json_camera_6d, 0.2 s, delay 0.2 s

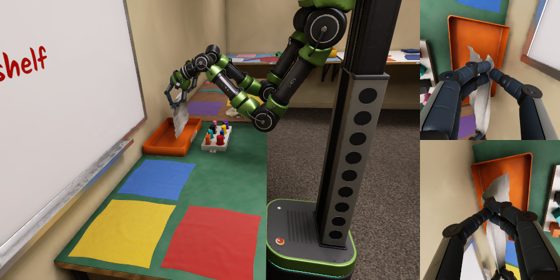R -130 -263 1335, -34 78 52, 90 42 -4, 0, tips 0 -6 146, 12 6 147, -12 5 147. L -169 -168 1170, -35 80 48, -92 -38 -4, 0, tips 0 8 143, 12 -7 145, -12 -8 145. Base. Camera 614, -6 -89 -46
{"right": {"position": [-0.130, -0.263, 1.335], "rotation": [0.255, -0.456, 0.853, 0.905, 0.424, -0.044], "gripper": 0.000, "thumb": [0.000, -0.006, 0.146], "index": [0.012, 0.006, 0.147], "middle": [-0.012, 0.005, 0.147]}, "left": {"position": [-0.169, -0.168, 1.170], "rotation": [-0.152, 0.458, -0.876, -0.924, -0.379, -0.038], "gripper": 0.000, "thumb": [0.000, 0.008, 0.143], "index": [0.012, -0.007, 0.145], "middle": [-0.012, -0.008, 0.145]}, "base": [0.000, 0.000, 0.000]}

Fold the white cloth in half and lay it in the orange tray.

{"right": {"position": [-0.131, -0.243, 1.337], "rotation": [0.255, -0.457, 0.852, 0.905, 0.424, -0.044], "gripper": 0.000, "thumb": [0.000, 0.003, 0.142], "index": [0.012, 0.000, 0.145], "middle": [-0.012, -0.002, 0.144]}, "left": {"position": [-0.174, -0.132, 1.182], "rotation": [-0.152, 0.458, -0.876, -0.924, -0.379, -0.038], "gripper": 0.000, "thumb": [0.000, 0.006, 0.142], "index": [0.012, -0.007, 0.145], "middle": [-0.012, -0.006, 0.145]}, "base": [0.000, 0.000, 0.000]}
